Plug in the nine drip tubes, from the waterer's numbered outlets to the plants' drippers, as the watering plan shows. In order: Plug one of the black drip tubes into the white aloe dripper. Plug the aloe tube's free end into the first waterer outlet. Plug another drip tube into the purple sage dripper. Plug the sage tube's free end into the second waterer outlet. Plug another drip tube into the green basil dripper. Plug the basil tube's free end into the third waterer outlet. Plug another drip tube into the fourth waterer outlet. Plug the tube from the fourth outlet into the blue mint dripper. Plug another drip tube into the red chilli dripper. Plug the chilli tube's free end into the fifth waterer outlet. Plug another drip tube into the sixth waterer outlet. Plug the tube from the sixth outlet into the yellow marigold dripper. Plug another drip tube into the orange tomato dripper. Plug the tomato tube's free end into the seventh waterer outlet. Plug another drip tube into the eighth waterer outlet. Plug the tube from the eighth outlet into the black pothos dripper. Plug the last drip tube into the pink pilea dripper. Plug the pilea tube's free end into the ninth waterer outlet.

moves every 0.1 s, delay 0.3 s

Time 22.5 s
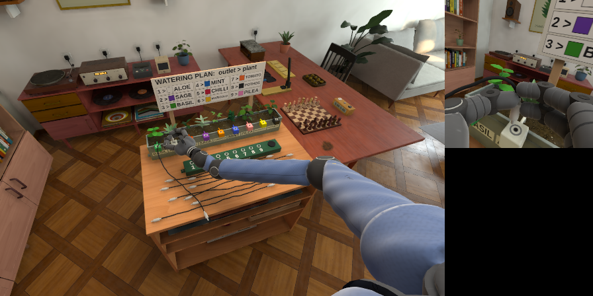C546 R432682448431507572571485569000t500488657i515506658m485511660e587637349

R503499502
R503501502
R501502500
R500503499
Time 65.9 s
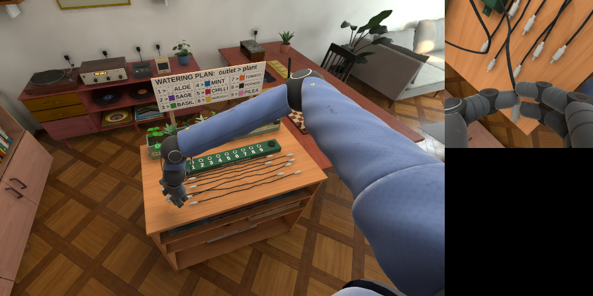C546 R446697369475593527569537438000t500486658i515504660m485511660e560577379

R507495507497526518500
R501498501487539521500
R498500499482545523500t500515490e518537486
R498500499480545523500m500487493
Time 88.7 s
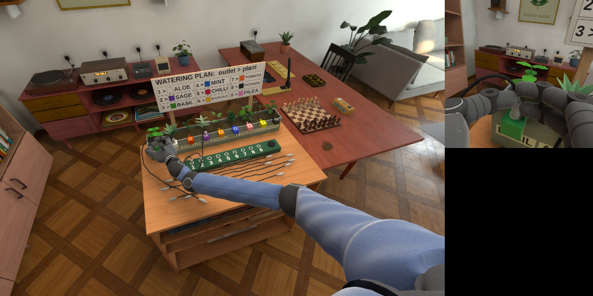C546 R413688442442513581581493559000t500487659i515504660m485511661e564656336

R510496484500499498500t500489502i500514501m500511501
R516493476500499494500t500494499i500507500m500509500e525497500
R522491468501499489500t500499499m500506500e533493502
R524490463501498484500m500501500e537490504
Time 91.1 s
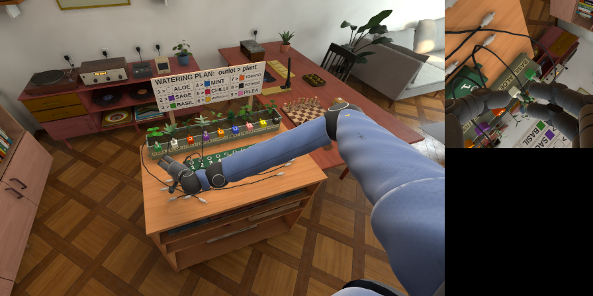C546 R444680394453553571427432502023t500477659i515522660m485522660e593598369

R499499499524472461500e452440514
R499499498524472461500
R499498499524472461500e440443504
R499499499524472462500
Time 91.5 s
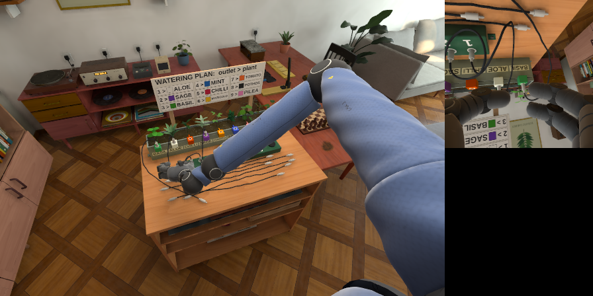C547 R444680394453553571414489450023t500477659i515522660m485522660e575570379

R498498499524472462500
R498499498522474464500e460473493
R499499498521475465500e488492497
R501500499521476466500e504504501
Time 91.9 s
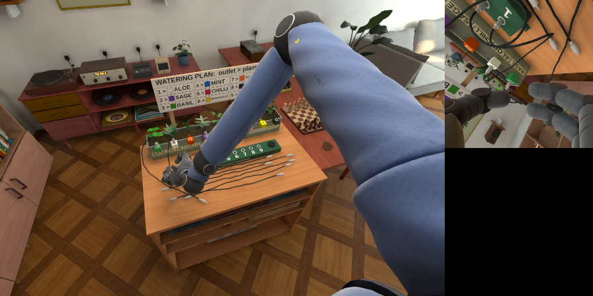C547 R444680394453553571453553429023t500477659i515522660m485522660e547543381

R500499500522475467500e503505501
R499499499522475467500e502504501
R497499497521475466500e502504501
R497498497521475466500e500500500
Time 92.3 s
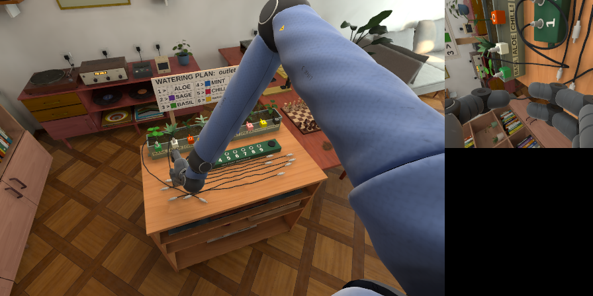C546 R445680394453553571514583446023t500477659i515522660m485522660e537534379

R498499498522474467500e500501500
R499499499522474467500e500501500
R500499499522475467500e500500500
R499499499522475467500e499501500
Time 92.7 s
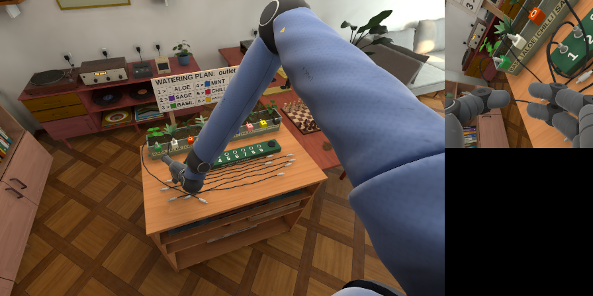C546 R444680394454554570567573488023t500477659i515522660m485522660e537535379

R499499499521474467500e500501500
R499498499521474466500e500500500
R499499498519478470500e500501500
R498499498511487483500e500501500
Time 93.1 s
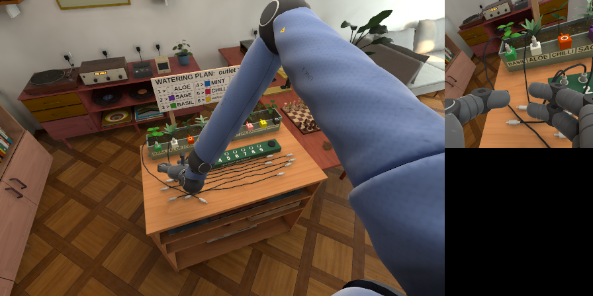C547 R444680394453553571588529536023t500477659i515522660m485522660e537535379

R499499499
hold
R499499499501500500500
hold
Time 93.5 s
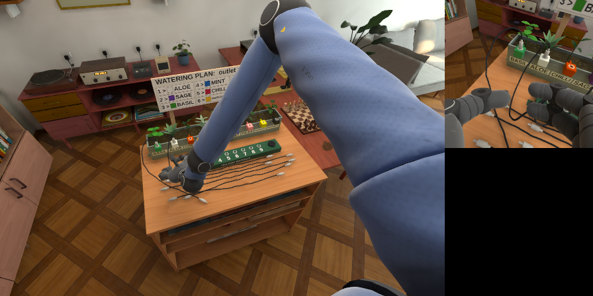C546 R444680394454554570579489560023t500477659i515522660m485522660e537535379

R499499498500500500500
R501499497498500498500
R506502494494499492500e532510505
R514505490490497487500e555523508
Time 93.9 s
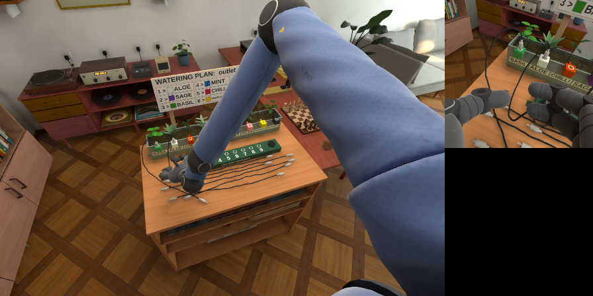C546 R444680394453553571579489560023t500477659i515522660m485522660e536535379

R526510484488497485500e568535505
R534513479488496484500e564541503
R535516477488496484500e549537499
R532519478487496485500e526518500
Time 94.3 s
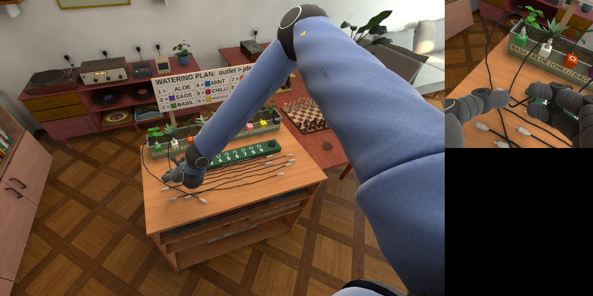C546 R449682391459566563576485564023t500477659i515522660m485522660e549540381

R529523481487496485500e507505500
R525531483487495485500e495503500
R517536488486495485500
R510540493486495486500
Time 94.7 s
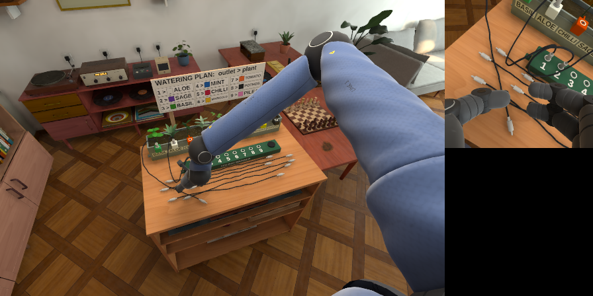C546 R464691382472583548568482571023t500477659i515522660m485522660e568553381

R505541497485495486500
R500537499485494486500
R498530500485494487500
R497521501487495489500
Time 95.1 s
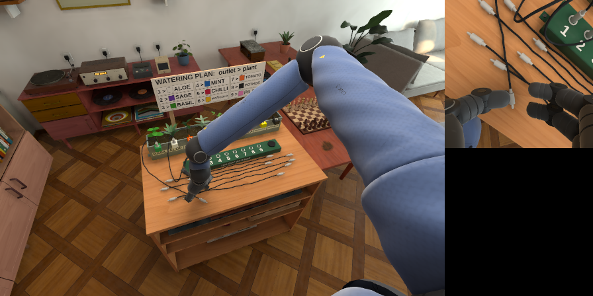C546 R472707377488595529558483580023t500477659i515522660m485522660e564556382

R498513500490496492500
R499507500494497495500
hold
R500500499
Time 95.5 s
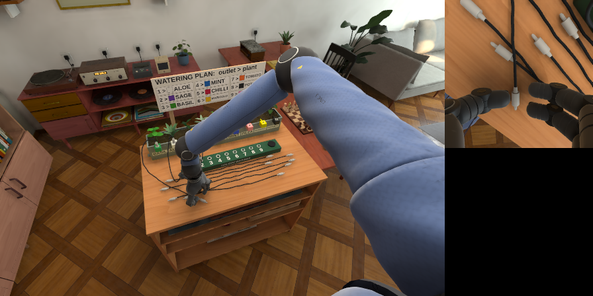C547 R472719377503600508549491587023t500477659i515522660m485522660e552563381

hold
R499499499
R498500499
R497503498502499503500
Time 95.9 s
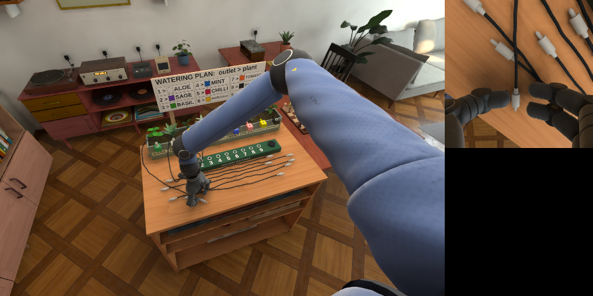C547 R472721377506600504547493588023t500477659i515522660m485522660e548564381

R497507497503498505500
R499511497503498506500
R500512498502498505500t500505500i500495500m500496500
R500509499
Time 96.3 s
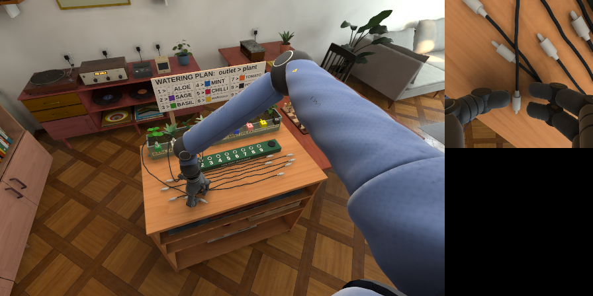C547 R471722377503600506546493588023t500477659i515522660m485522660e549565381

R499505499i500495500m500495500
R499502499501500500500t500503500i500495500m500495500
Rt500503500i500495500m500496500
Rt500503500i500495500m500495500
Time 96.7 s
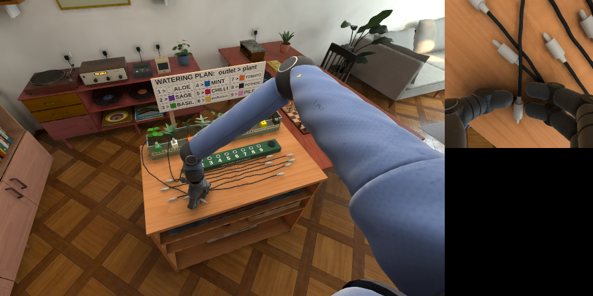C547 R471727377498600508545494589015t500481659i515518660m485519660e553568381

Rt500504500i500495500m500495500
Rt500504500i500495500m500499500
Rt500499500i500495500m500501500
R499500499i500495500
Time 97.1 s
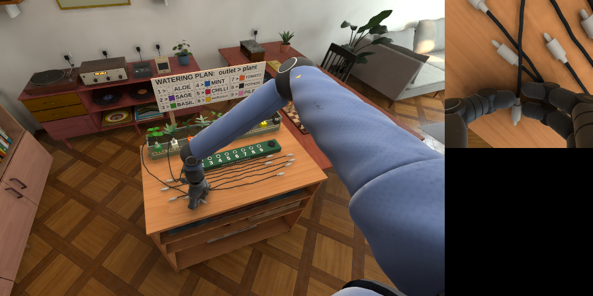C546 R471727377498600509545493589007t500484659i515512660m485514660e553569381

Ri500494499
Ri500494500
R499498499t500505498i500497498m500496498
R499496499t500511495i500493495m500491496
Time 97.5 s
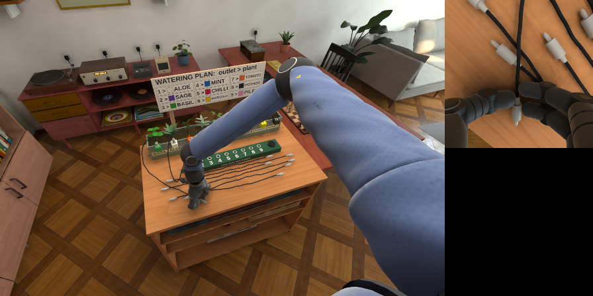C547 R471727377498600509545493589005t500484659i515508661m485515660e553569381

R499492499t500516491i500489492m500487493
R500487499t500515490m500487493
R500486499t500514492m500488494
R499491499t500510494i500492495m500491495
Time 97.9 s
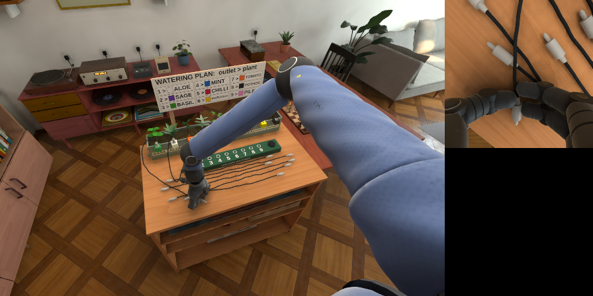C547 R471727377498600509545493589001t500486658i515506660m485513660e553569381

R499496499t500507497i500494497m500494497
Rt500506497i500495497
Rm500494498
hold
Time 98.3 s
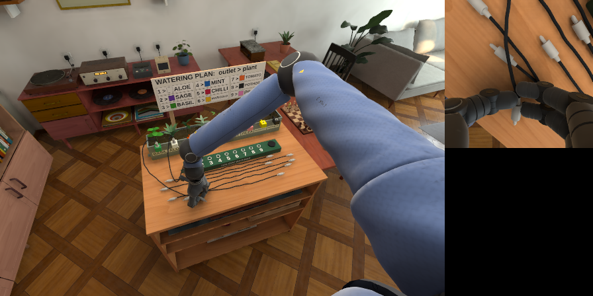C546 R471723377498600509545493589000t500487658i515505659m485513659e554565381

hold
R500494498503502503500
R500486498506504506500
R501474498509507509500
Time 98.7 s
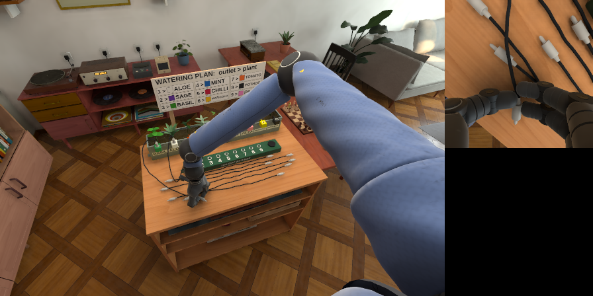C547 R471722377498600509545493589000t500487658i515506660m485513660e554565381

R502463500511508511500
R506457509511509512500t500507496i500494496m500493496e543480499
R510456518511509513500t500509495i500493496m500491496e549480496
R514460528511509514500t500510494i500491495m500490495e557484493
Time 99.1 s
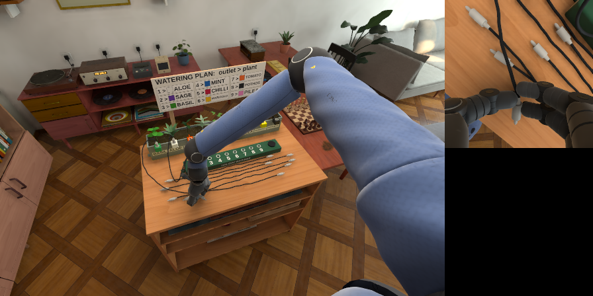C547 R471715377489598519552489585000t500487658i515506660m485513660e561563381

R517467532511509515500t500512493i500490494m500489494e563493490
R515476528511508515500t500513492i500489493m500488493
R510485518508510516500t500515491i500488493m500487493
R504492508499523520500
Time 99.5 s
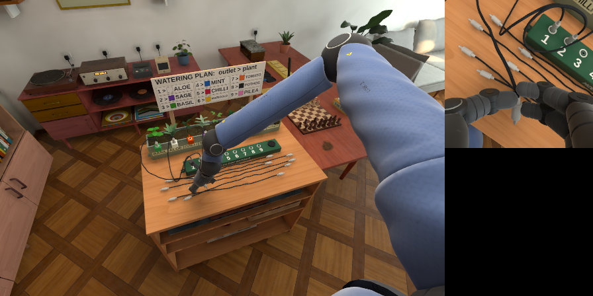C546 R476697387475590537565488575000t500487658i515505660m485513660e580554380

R501497502489536524500
R498500499483542526500
R498500499482543526500e524535487
R499500498482543527500
